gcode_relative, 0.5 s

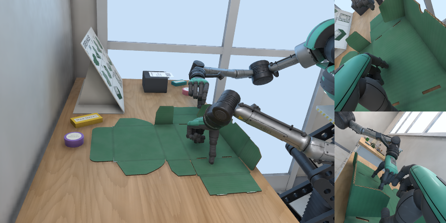R 544 -31 74, 0 65 -76, 1 76 65, 32, tips 16 15 111, 15 79 113, 6 44 75, -10 40 66, -21 39 60. L 553 164 13, 2 -1 -100, -31 95 -1, 73, tips 15 14 122, 15 -103 124, 6 -44 74, -10 -40 66, -21 -39 60. Base. Camera 687 891 454, -2 -91 -41, -100 -2 8

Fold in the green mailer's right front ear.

T1 G91 G1 X42.1 Y-60.1 Z-18.5 A-15.0 B-5.5 C-8.7 S25.0
T1 M100 (thumb) -0.5 -1.7 -2.8
T1 M100 (index) -0.4 -0.8 -6.1
T1 M100 (middle) -0.5 0.0 -0.1
T1 M100 (ring) 0.1 0.3 -0.1
T1 M100 (little) -0.3 0.2 -0.1
T2 G91 G1 X0.4 Y-0.3 Z1.0 A0.0 B0.0 C0.0 S57.6
